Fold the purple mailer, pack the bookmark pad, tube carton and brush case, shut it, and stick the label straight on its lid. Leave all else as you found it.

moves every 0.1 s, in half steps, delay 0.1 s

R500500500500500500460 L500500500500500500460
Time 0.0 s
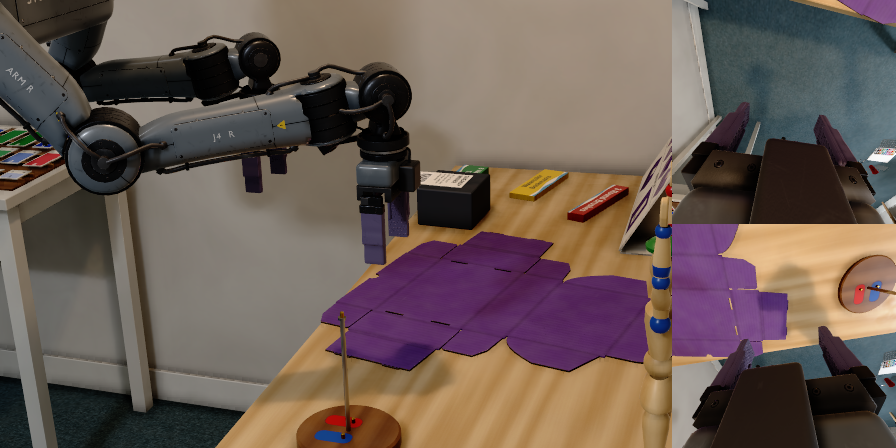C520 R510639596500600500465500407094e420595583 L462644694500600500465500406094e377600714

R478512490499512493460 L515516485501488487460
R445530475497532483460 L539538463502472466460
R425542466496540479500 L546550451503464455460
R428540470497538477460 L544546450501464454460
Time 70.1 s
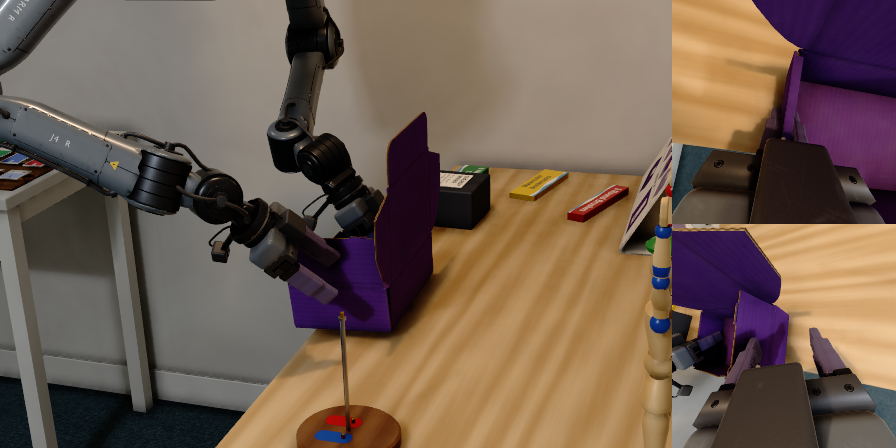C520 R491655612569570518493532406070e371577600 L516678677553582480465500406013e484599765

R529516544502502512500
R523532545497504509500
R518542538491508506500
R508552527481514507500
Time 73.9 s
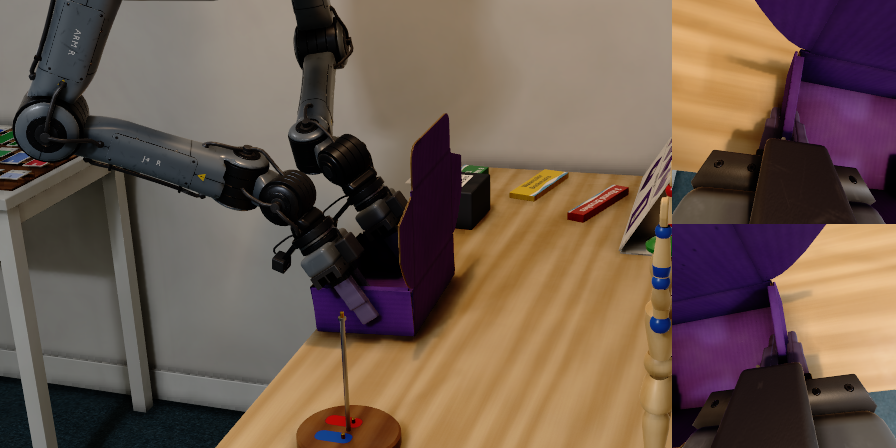C520 R505675618554582480465500406013e393596628 L526678673553582480465500406014e488600762

R508528497
R496532501500500500507
R494532499500500500507 L500498500497500496507
R490532502 L498498500
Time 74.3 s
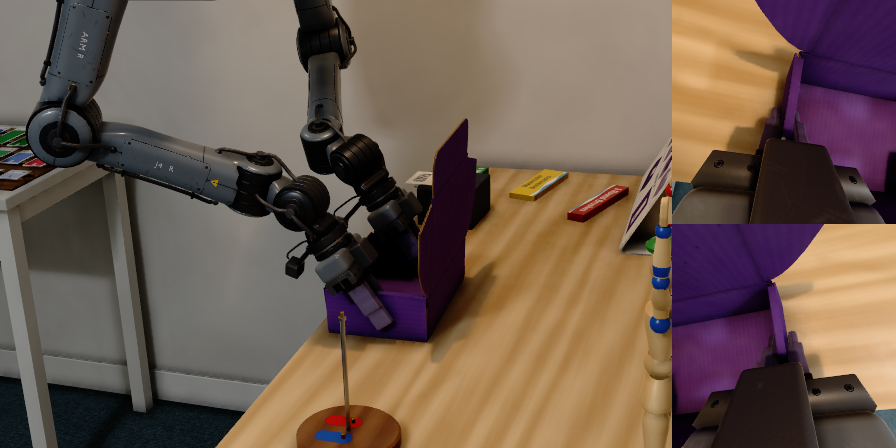C520 R510677617554582481466501406014e397598627 L529678672552583482466501406014e489600761

R492532501
R492528499
R492530499
R494530499
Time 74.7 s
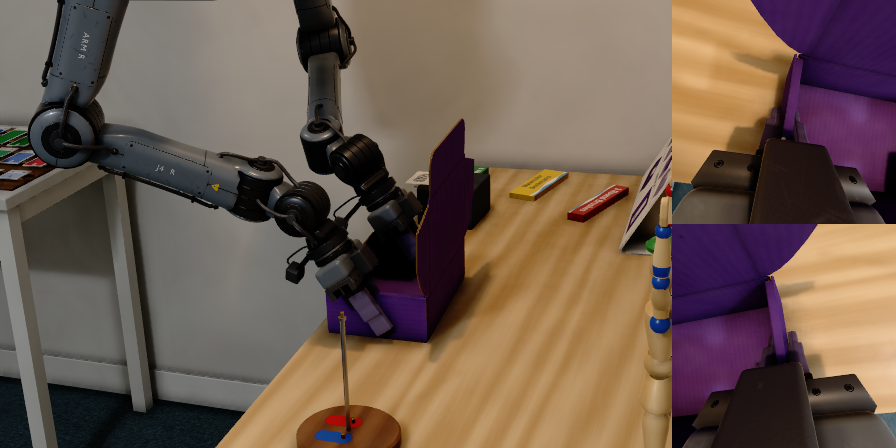C520 R509679617554582481466501406014e397598627 L529678672552583481466500406014e489600761

R494530499
hold
R494528499
R494520499
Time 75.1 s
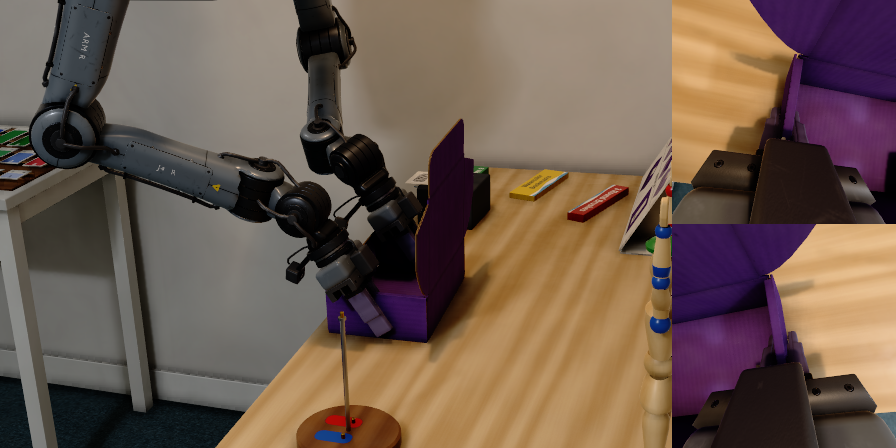C520 R509679617553583482466501406014e398598627 L529678672552583481466500406014e489600761

R494512499
R494504499
R494496499
hold
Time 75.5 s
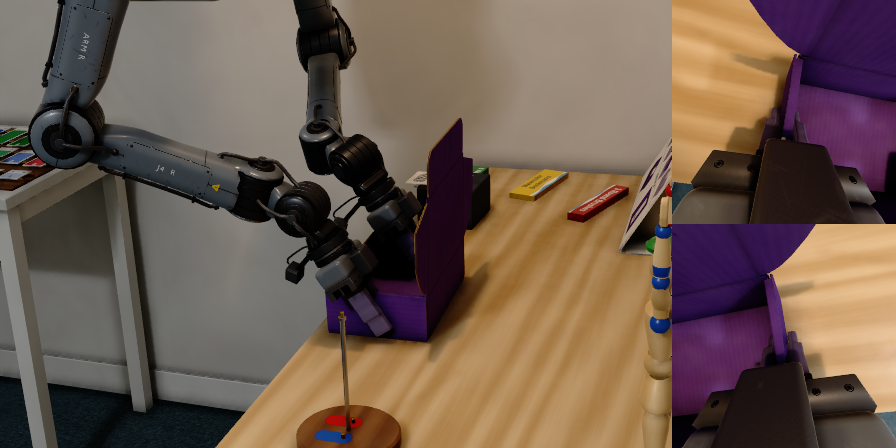C520 R509679617553583482466501406014e397598627 L529678672553582481466500406014e489600761

R500498500498500498500
L502500502500500500500
hold
R500500500500500500520 L500500500500500500520
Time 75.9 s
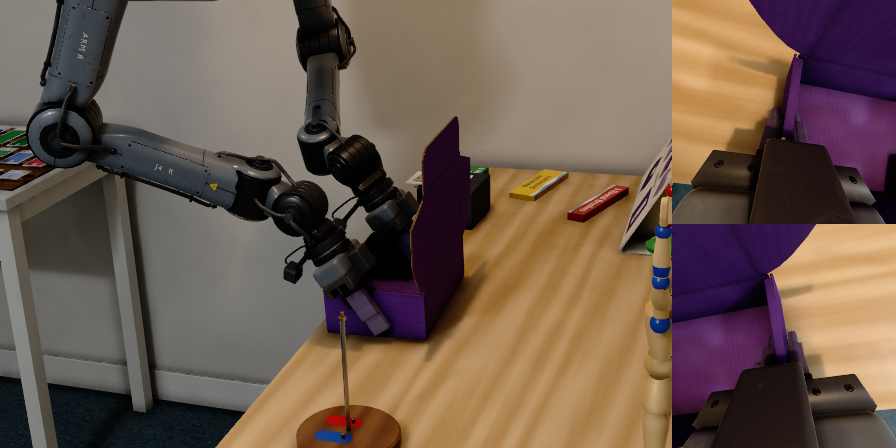C520 R508678617554582481466500406014e397598627 L529678672554582480466500406014e489600761

hold
hold
hold
hold
R500500500
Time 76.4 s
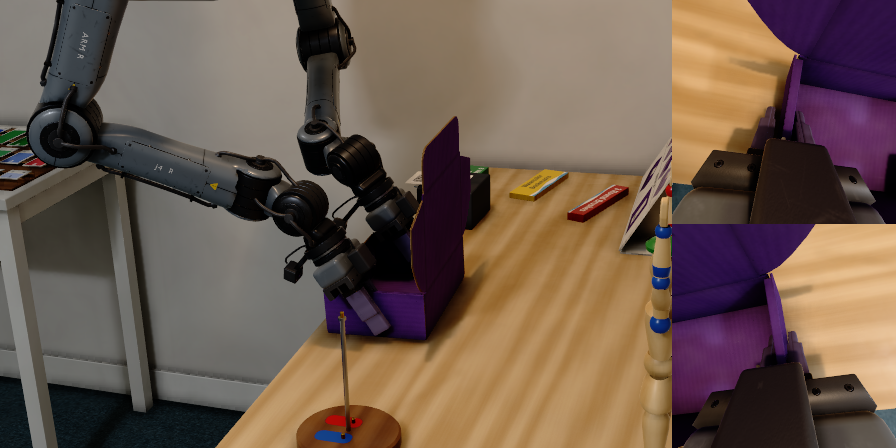C520 R508678617553582481465500406014e397598627 L529678672554582480466500406033e489600761

hold
hold
hold
hold
R498494500 L498494500
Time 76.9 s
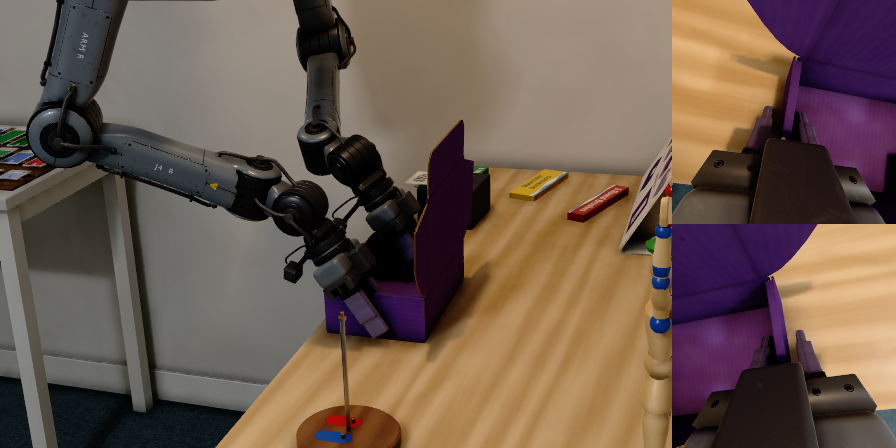C520 R508678617554582481466500406034e397598627 L529678672554582480466500406034e489600761

R490462504 L490458504
R483428505500500498522 L483422507500498502540e517490518
R476416502 L485414523501490504540
R470418491498498498500 L497428543499480508540
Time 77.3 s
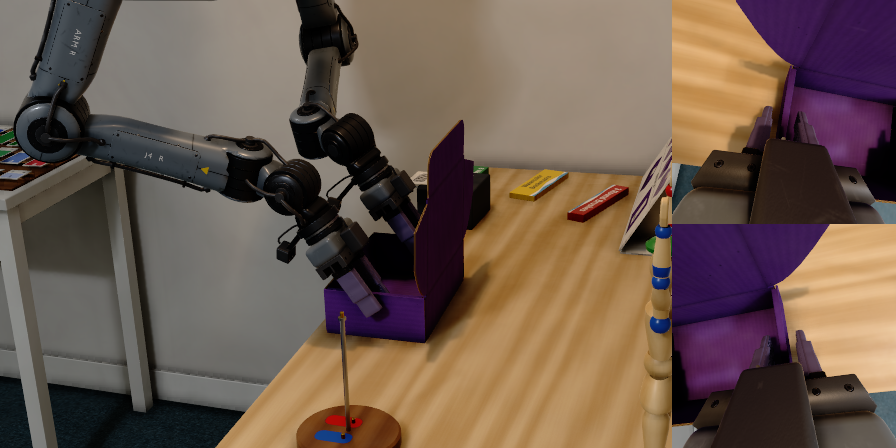C520 R506668618554582481466501406034e393596627 L527667673553582481467499406034e490599764

R453430469497494496500 L512454575499460516540
R438442451497490494500 L525476603500444522540
R429446438497488494500 L528486615500436524527e500482538
R429446436499490494500 L531486617500436524500e493478548
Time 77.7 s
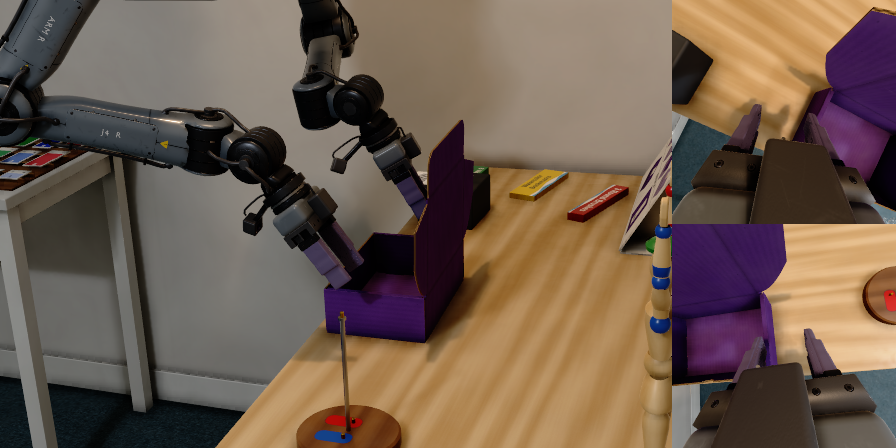C520 R494653610557580482471500404056e379587621 L530657691546589496499496400070e491596769

R431448438499490492500 L536488612500436524500e462488539
R437452445499490492500 L535490608500438524500e436502516
R460468464499492496500 L543494603499448520500e421516488
R488490488 L556496600498460512500
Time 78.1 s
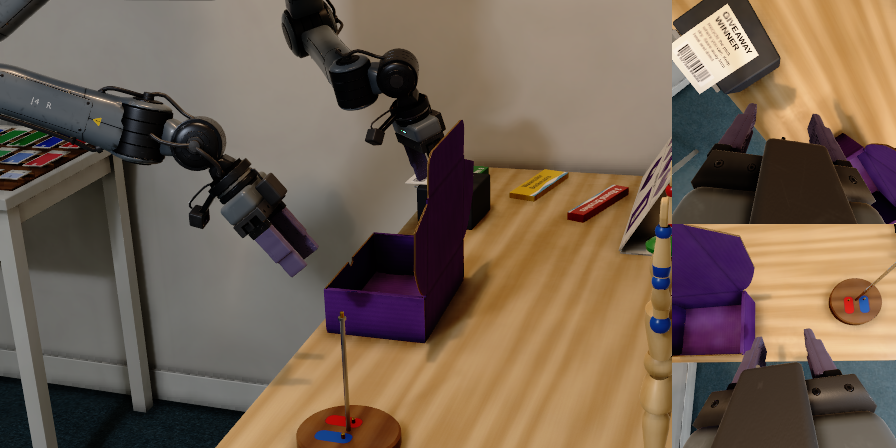C520 R480642597562577486478500402056e363568602 L537654715526596512545499411075e482594777

L571500600499472506500
L578502597499482504500
R500500498 L581506590498484502500
L585508590498484500500
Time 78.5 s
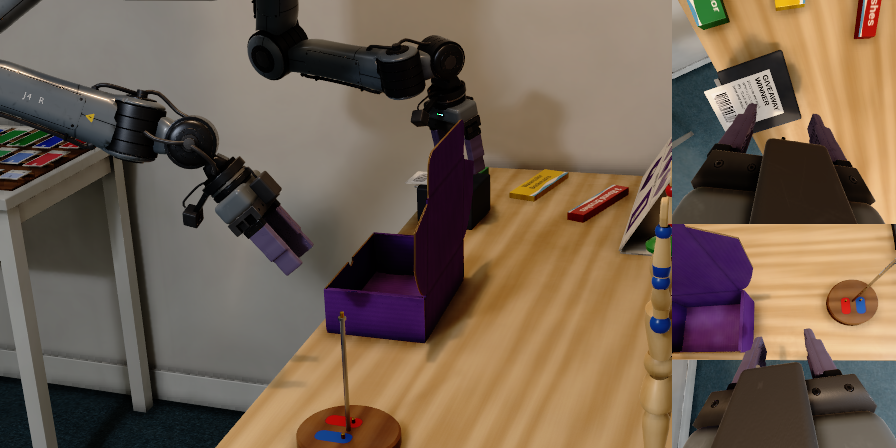C520 R480641597563577487479500402056e361565599 L552655737517597514562500421075e467600763

L587508587500486500500
L587508585500486502500
L589506587498486502500
L589506587498486500500
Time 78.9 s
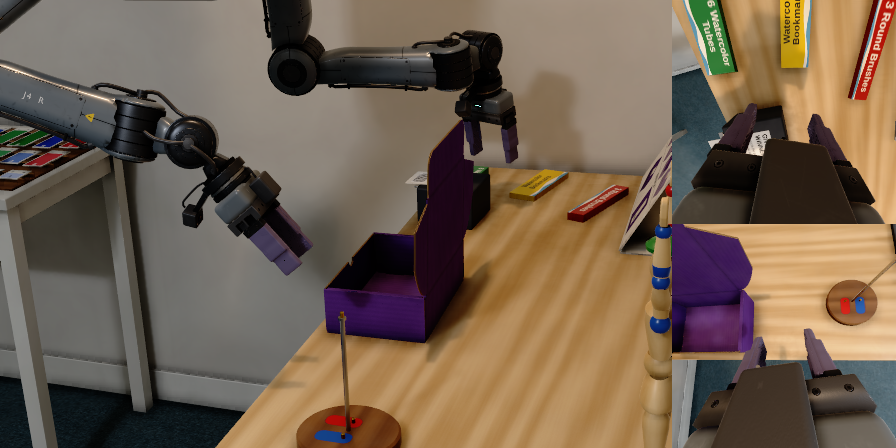C520 R480641597563577487479500402056e361565599 L570657756514598515571501429075e476605746

L588506585498486500500
L586506583498486500500
L579518575500488500500
L562536559500490500500
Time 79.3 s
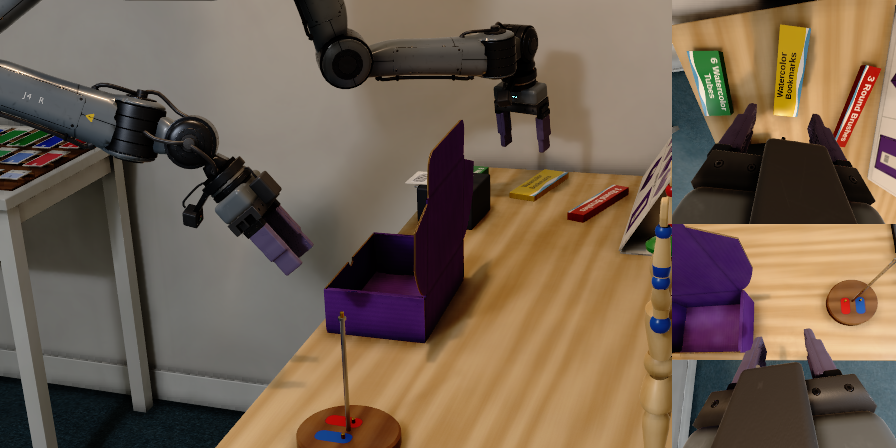C520 R480641597563577487479500402056e361565599 L588659775511598514578500438075e498602741

L538564534
L518582511
L506560497
L505520495
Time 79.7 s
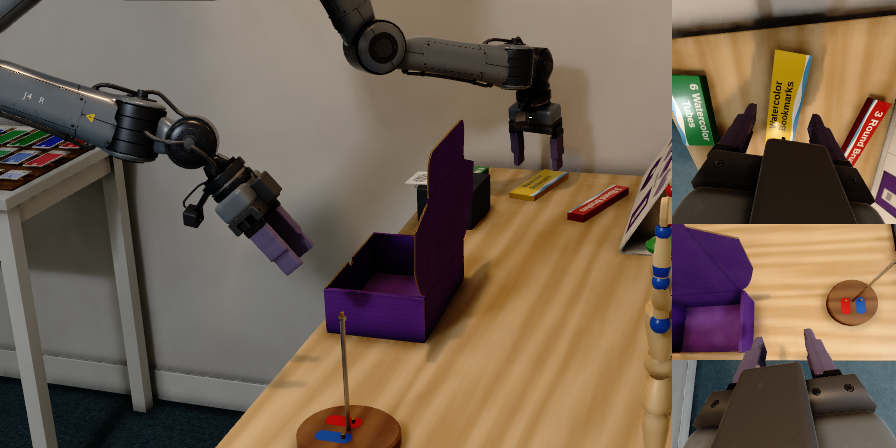C520 R480641597563577487479500402056e361565599 L594673781509599513580500440075e512597739

hold
hold
hold
hold
